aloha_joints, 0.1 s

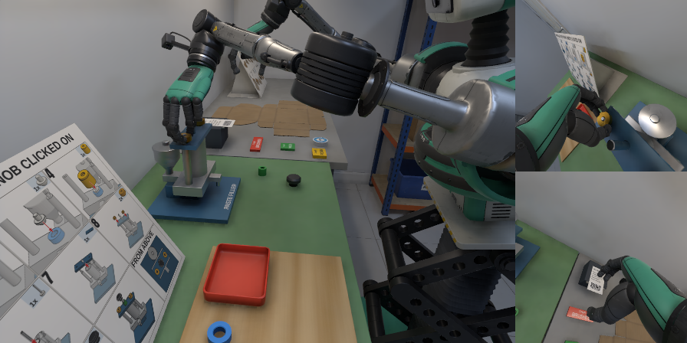R joints 106 50 -62 97 -112 95 -137, 586 -227 272, 0 -1 -100, 100 -6 0, 60, tips 15 9 124, 24 84 126, 6 84 125, -10 40 67, -21 39 60. L joints 118 8 -97 53 72 -115 116, 637 120 194, 0 0 -100, -18 -98 0, 22, tips 16 -29 124, 24 -66 125, 6 -66 125, -10 -41 57, -22 -42 52. Torso joints 180. Base. Camera 358 685 422, 19 -87 -46, -98 -22 2
[2.055, 0.137, -1.685, 0.931, 1.259, -2.004, 2.020, 0.23, 0.016, -0.029, 0.124, 0.024, -0.066, 0.125, 0.006, -0.066, 0.125, -0.010, -0.041, 0.057, -0.022, -0.042, 0.052, 1.842, 0.874, -1.076, 1.692, -1.956, 1.667, -2.384, 0.62, 0.015, 0.009, 0.124, 0.024, 0.084, 0.126, 0.006, 0.084, 0.125, -0.010, 0.040, 0.067, -0.021, 0.039, 0.060, 0.180, 0.000, 0.000, 0.000]

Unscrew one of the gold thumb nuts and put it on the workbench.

[2.063, 0.156, -1.698, 0.965, 1.269, -1.978, 1.996, 0.22, 0.016, -0.028, 0.123, 0.023, -0.067, 0.125, 0.006, -0.067, 0.125, -0.010, -0.041, 0.059, -0.022, -0.041, 0.052, 1.839, 0.875, -1.077, 1.693, -1.957, 1.665, -2.383, 0.63, 0.015, 0.009, 0.124, 0.024, 0.084, 0.126, 0.006, 0.084, 0.125, -0.010, 0.040, 0.067, -0.021, 0.039, 0.060, 0.181, 0.000, 0.000, 0.000]
